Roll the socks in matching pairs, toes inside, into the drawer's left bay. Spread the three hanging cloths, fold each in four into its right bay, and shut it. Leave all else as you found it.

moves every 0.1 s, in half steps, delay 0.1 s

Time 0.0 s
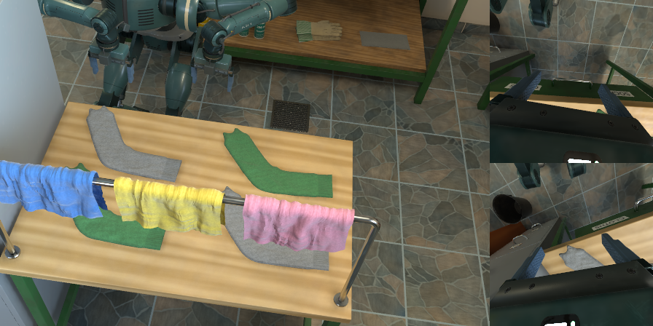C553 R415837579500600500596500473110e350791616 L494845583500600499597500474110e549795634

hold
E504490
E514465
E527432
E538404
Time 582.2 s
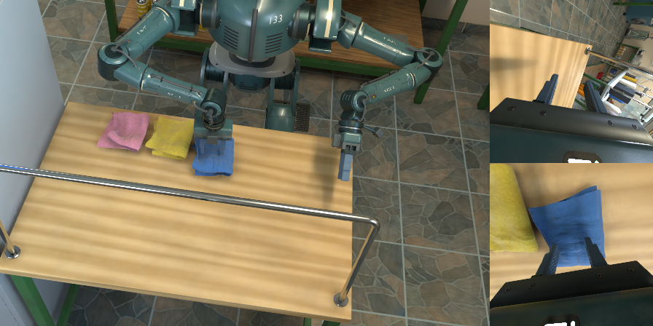C553 R497852517500600500600500498048e426784539 L589823474492565424493424436049e652792561

R510532499
R504522500
hold
R500504500
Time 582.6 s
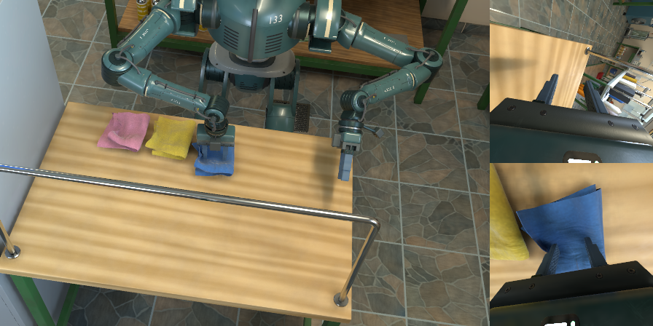C553 R498858517500600500600500498048e428788538 L589823474492565424493424436049e652792561

hold
hold
R500502500
hold
R500504500
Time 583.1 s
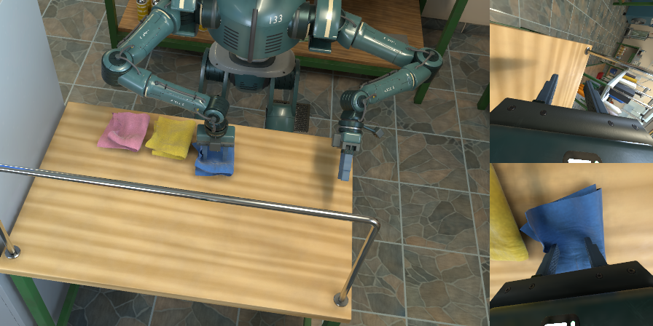C553 R499858517500600500600500498048e428788538 L589823474492565424493424436049e652792561

R500504500
R500504500
R500504500
hold
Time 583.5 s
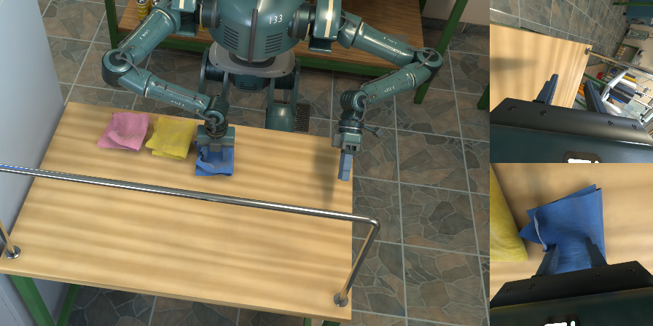C553 R499859517500600500600500498048e428788538 L589823474492565424493424436049e652792561

R500504500
R498504502
R498504504
R501502508
R501502512
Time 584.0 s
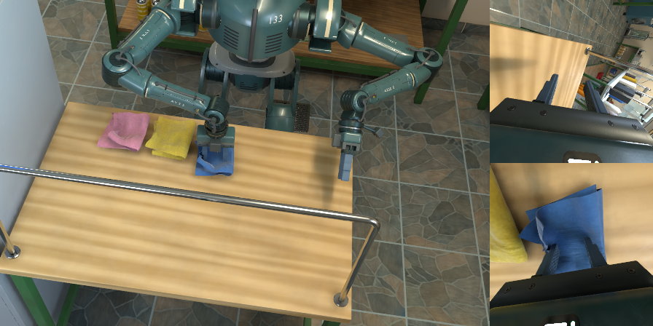C553 R499859517500600500600500498048e428789538 L589823474492565424493424436049e652792561

R502502516
R502504518
R504504518
R503502514
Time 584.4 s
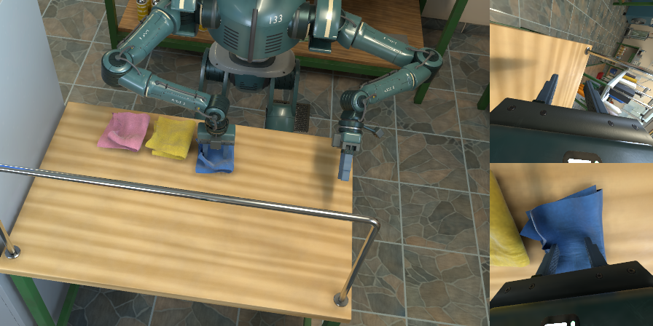C553 R499859520500600500600500498048e428789538 L589823474492565424493424436049e652792561

hold
R500502504
hold
hold
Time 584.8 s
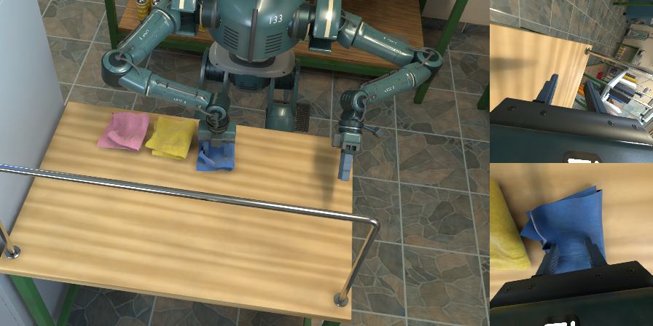C553 R499859522499600500600501498048e428789538 L589823474492565424493424436049e652792561

hold
R500502504
R503502506
R503502512
R504502520
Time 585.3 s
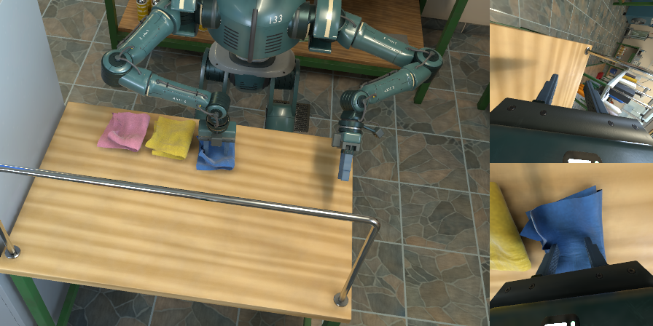C553 R499859523499600500600501498048e428789538 L589823474492565424493424436049e652792561

R504502524
R505502526
R505502526
R505502526
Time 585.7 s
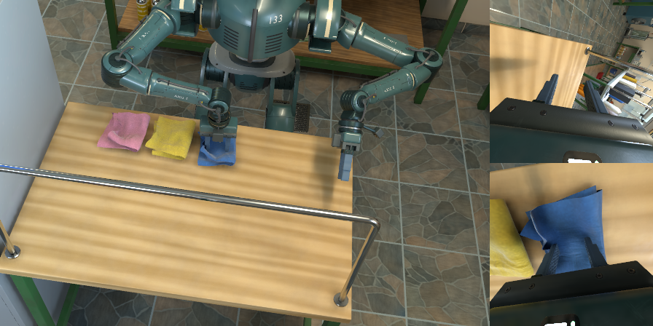C553 R500859528499600500600501498048e428789539 L589823474492565424493424436049e652792561

R504502520
R503502514
hold
hold
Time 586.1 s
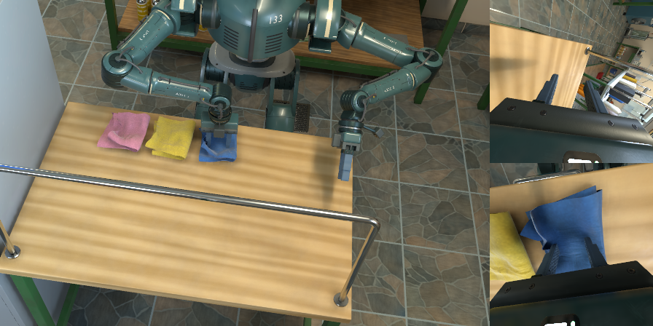C553 R501859531499600500600501498048e428790539 L589823474492565424493424436049e652792561

R500502502
hold
hold
R500494500
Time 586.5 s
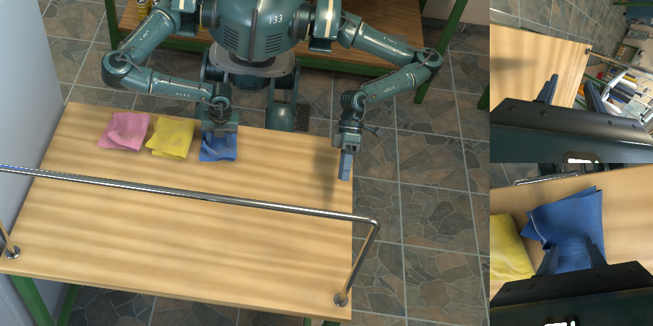C553 R501859531499600500600501498048e428790539 L589823474492565424493424436049e652792561

R500486500
R500470500
R498456500500500498497
R496450502500504498500
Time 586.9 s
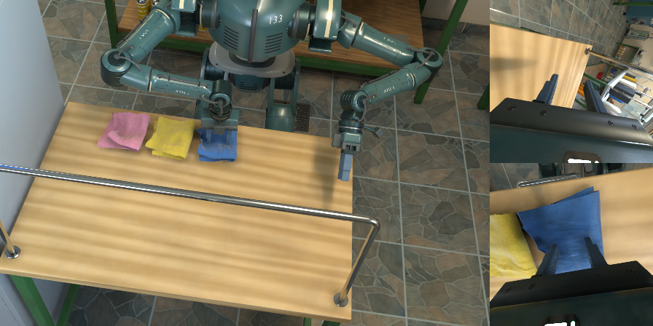C553 R501855532500600500600500498048e427789539 L589823474492565424493424436049e652792561

R493450507500508500500
R493450511500510500500
R491454513502510500496
R493464513502508500500
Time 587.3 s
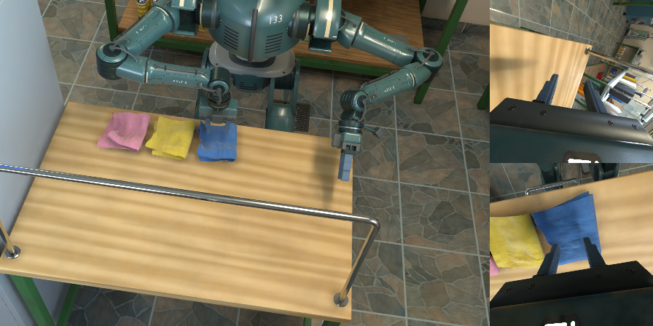C553 R500844533501600500600499493042e425783540 L589823474492565424493424436049e652792561

R495478509500504500500
R498490504
R500498502500502500500
hold
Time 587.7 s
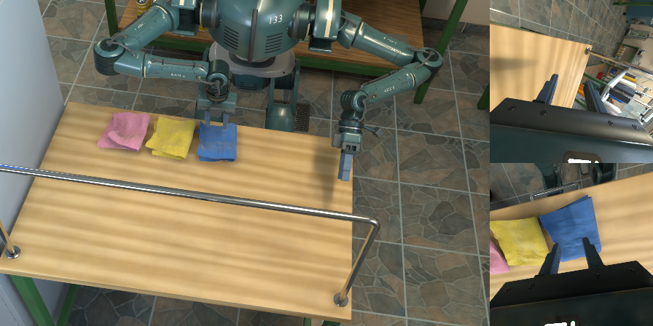C553 R499840535501600500599499490041e423781541 L589823474492565424493424436049e652792561

hold
hold
B494500500
B484501500
B471502500
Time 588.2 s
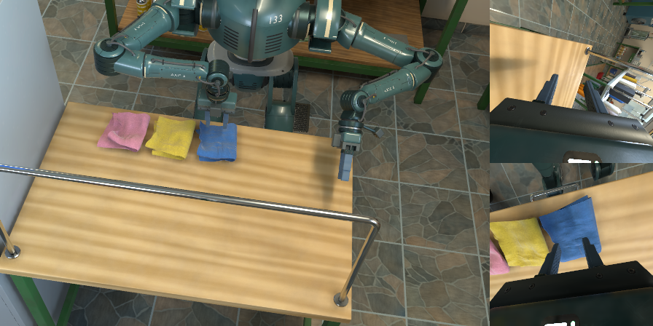C553 R499841535501600500599499489041e424781542 L589823474492565424493424435049e653792562

B461502500
B451502499
B443503499
B437504500
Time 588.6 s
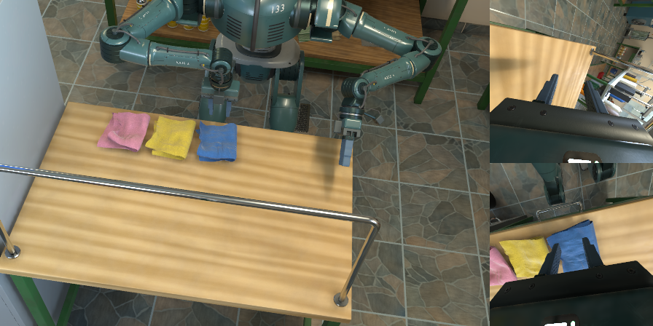C553 R501841550501600501599499489041e426781557 L591823489492565424493424435049e655792577

B434504500
B432504499
B433503499
B435503500
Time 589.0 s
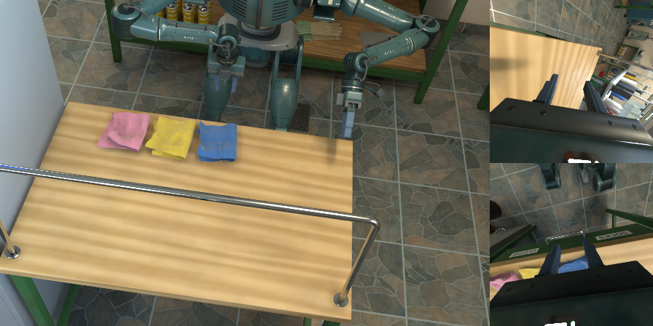C553 R505840578501600500599499489041e430781584 L595822517492565424493424436049e659792604

B439503500
B447503500
B455503499
B465502499
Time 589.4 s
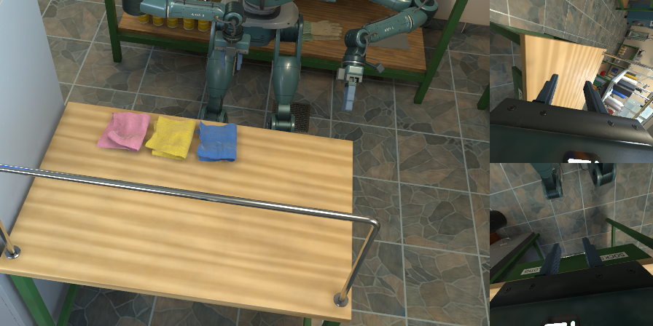C553 R509840604501600500599499489041e434781610 L599822543492565424493424436049e663792630

B476501500
B488501500
hold
hold
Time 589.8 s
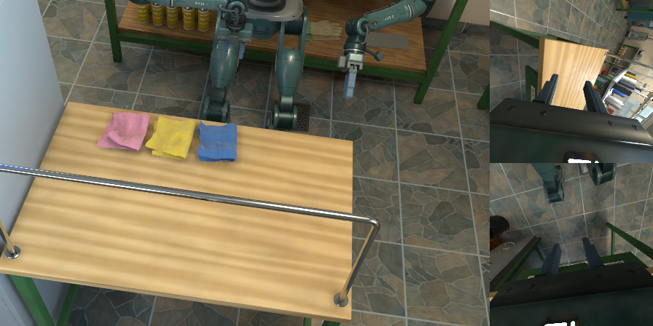C553 R511840615501600500599499489041e436781621 L601822554492565424493424436049e665792640

hold
hold
hold
hold
R496502498498496500500
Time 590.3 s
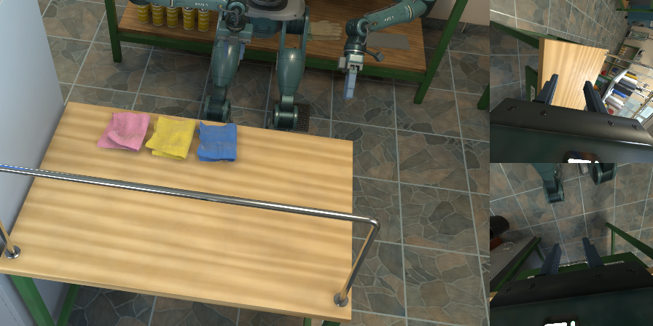C553 R511840614501600500599499489041e436781621 L601823553492565424493424436049e665792640

R490506497494492503500
R479514496488484505500
R473518493485478506500
R469520489483474506500
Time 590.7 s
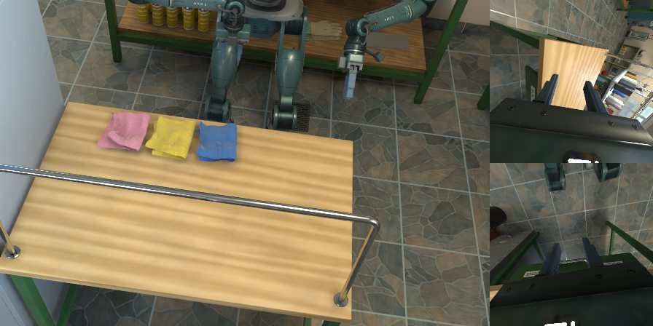C553 R508842614498600494600501497041e435781622 L601823553492565424493424436049e665792640

R468522487481472508500
R468522487479472508500
R470522485479472508500
R472520485481472508500
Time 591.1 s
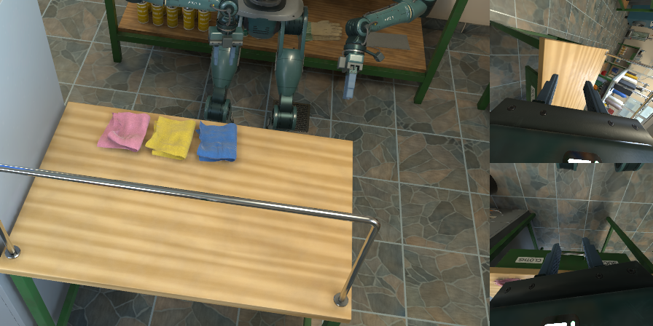C553 R502847611496598480598507516041e430782625 L601823553492565424493424436049e665792640

R472522485481472508500
R472522483481474506500
R474522483481472506500
R476522480481472508500
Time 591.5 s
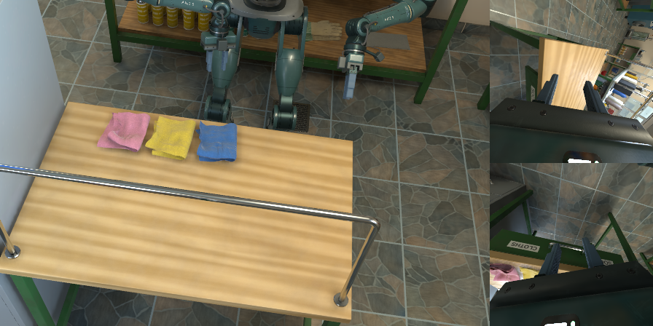C553 R496851607497594466593516534041e425784630 L601823553492565424493424436049e665792640

R476522480481472508500e479504526
R478522480481474508500
R480522478481474506500
R480522478481472506500
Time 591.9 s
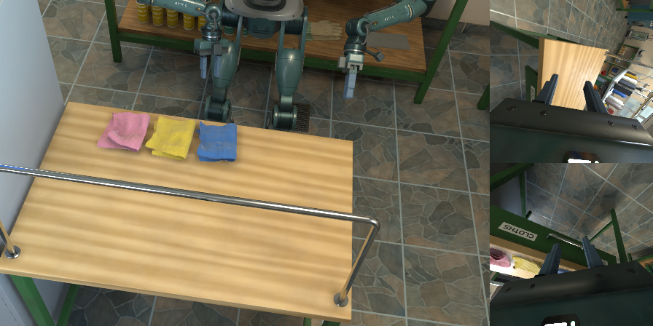C553 R491856603500588452583527549041e420786636 L601822553492565424493424436049e665791640

R480522478481472508497
R484522478481472508500
R486522477481474506500
R486522477481472506500
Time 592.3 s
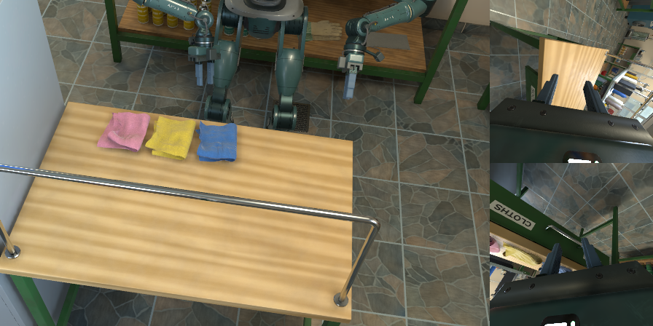C553 R488861599507581441570538560038e416788642 L601823553492565424493424436049e665791640

R488522477481472508500
R488522477479472508500
R489522475479474506500e487518528
R489522473481474506500e489520527
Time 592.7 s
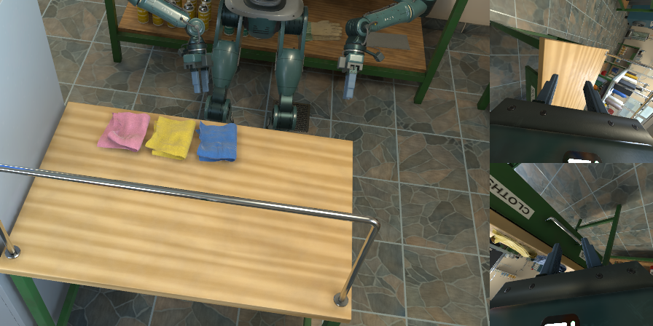C553 R485866594516572432554551567038e413791648 L601823553492565424493424436049e665791640

R489522471481472508500
R489522471481472508500
R491524471481472506500
R491524469481472506500
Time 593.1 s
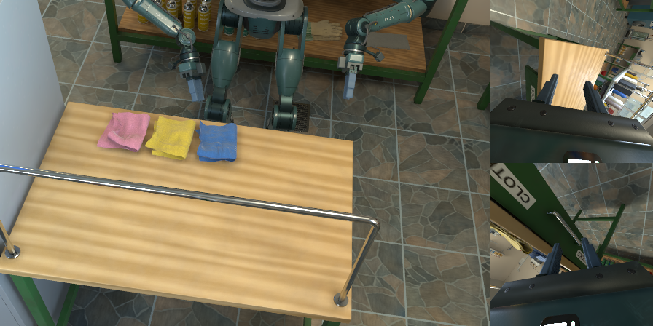C553 R483871588526563427538563568038e411794653 L601822553492565424493424436049e665791640

R490524467481472508500
R492524467481474508500
R494524466481474506500
R497524468481472506500
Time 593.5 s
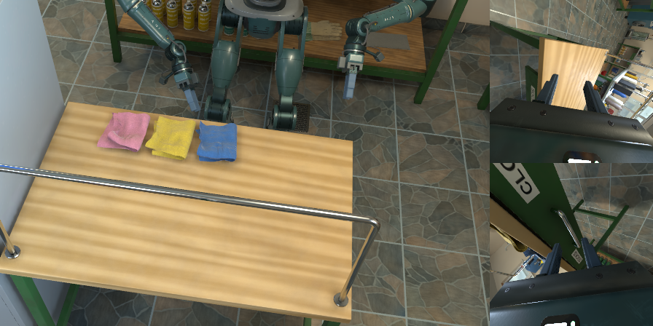C553 R481876581538554425521574564038e411798654 L601823553492565424493424436049e665792640

R497522470483474506500
R497516476486482505500
R498510484492488505500
R499504492496494502500
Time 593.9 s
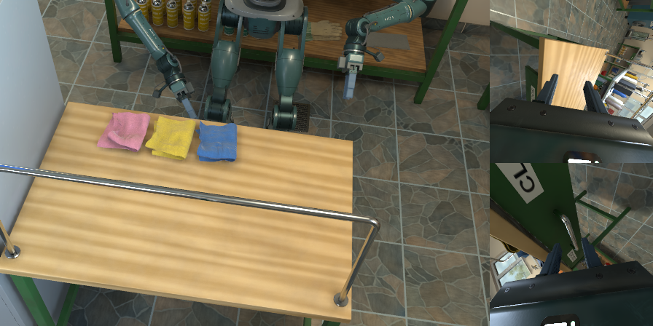C553 R481880575548548426508581558038e412806656 L601823553492565424493424436049e665792640

hold
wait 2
R500500500
R504504496
R505506491
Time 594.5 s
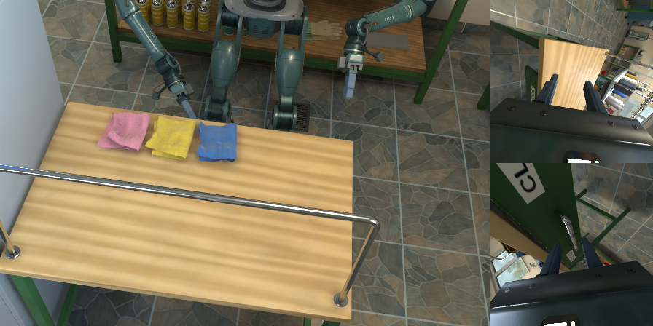C553 R480881574549547427507582557038e412807657 L601823553492565424493424436049e665792640

R507506491
R507506491
R507506491
R505506491
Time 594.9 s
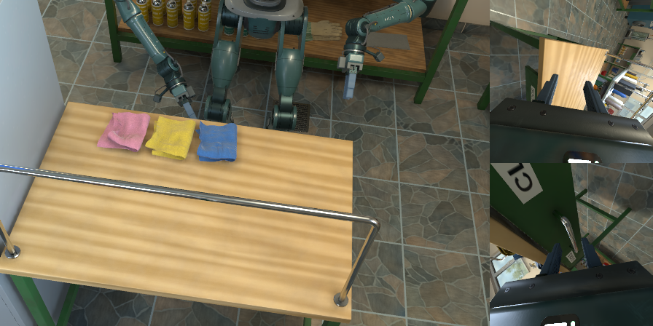C553 R482882573549547427507582557038e414808655 L601823553492565424493424436049e665792640

R505506491e505502489
R505506491e507502487
R505506491e507504489
R505506491e505506493
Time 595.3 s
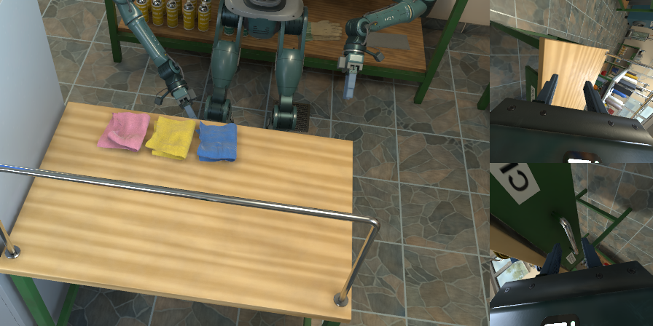C553 R483883571549547427507582557038e415809653 L601822553492565424493424436049e665792640

R505506491e505506493
R507504491e507504489
R507506491e507504491
R505506491e507506491
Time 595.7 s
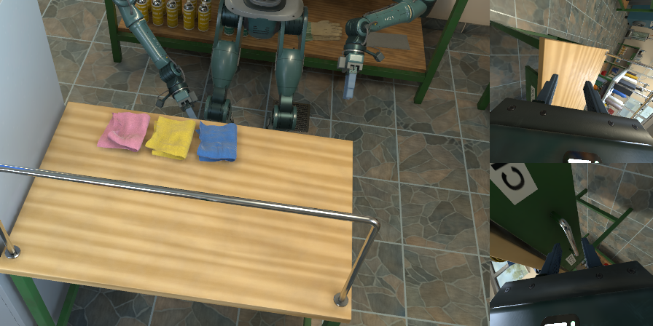C553 R484884569549547427507582557038e416810651 L601823553492565424493424436049e665792640

R505506493e505506493
R505506493e507506491
R505506491
R505506491
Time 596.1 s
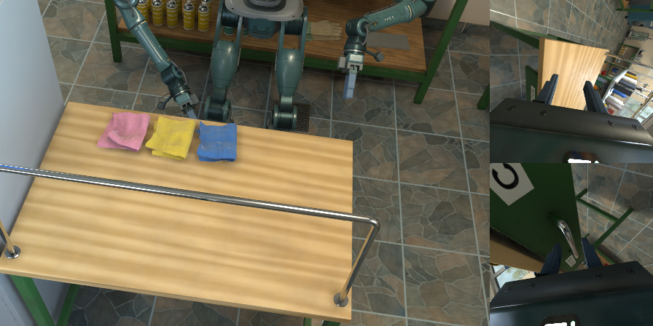C553 R486886567549547427507582557038e418812649 L601822553492565424493424436049e665792640

R505506491498500500500
R507506491
R505506491
R505506491
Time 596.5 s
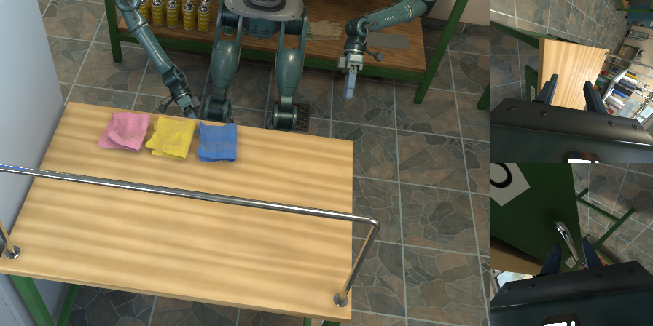C553 R487887565549547426507582556038e419813648 L601823553492565424493424436049e665792640

R505506491
R507506491
R505506491
R504504496
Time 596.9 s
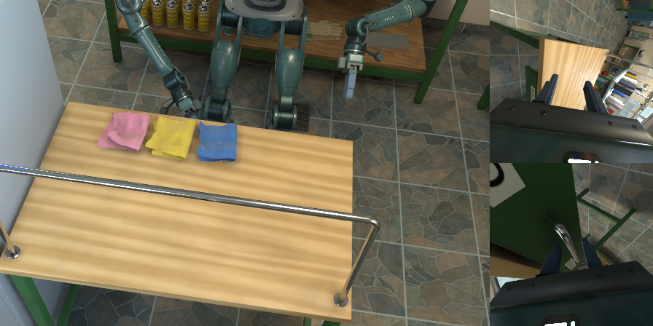C553 R488888564549547426507582556038e421815647 L601823553492565424493424436049e665792640

hold
hold
R500500500500500500461
hold
hold
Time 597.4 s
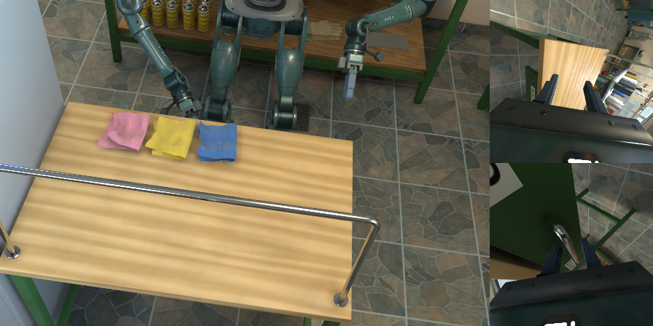C553 R488889563549547426507582557032e421815646 L601823553492565424493424436049e665792640

hold
hold
hold
hold
